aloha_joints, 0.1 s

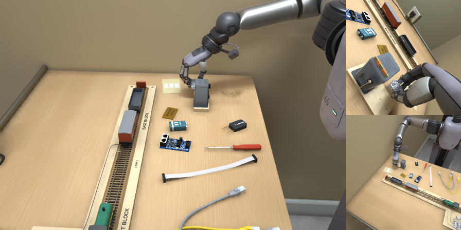R joints 99 111 66 123 -104 -42 4, 374 -364 50, 0 0 -100, 98 17 0, 13, tips 13 25 104, 18 51 106, 4 51 105, -11 48 103. Torso joints 677. Camera 406 530 581, 3 -81 -59, -100 -3 0
[1.731, 1.945, 1.160, 2.143, -1.814, -0.737, 0.078, 0.17, 0.013, 0.025, 0.104, 0.018, 0.051, 0.106, 0.004, 0.051, 0.105, -0.011, 0.048, 0.103, 0.677]

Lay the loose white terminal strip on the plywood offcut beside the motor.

[1.727, 2.009, 1.143, 2.249, -2.035, -0.774, 0.379, 0.00, 0.013, 0.037, 0.101, 0.018, 0.044, 0.103, 0.004, 0.049, 0.104, -0.010, 0.045, 0.102, 0.677]
